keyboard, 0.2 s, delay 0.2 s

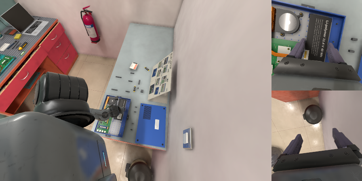R 31 801 -288, 11 99 8, 98 -9 -17, 94. L -134 930 306, 8 91 42, 98 0 -19, 69. Base. Head 70 63. Camera 961, 0 89 46, 100 0 0

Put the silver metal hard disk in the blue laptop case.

L> r20
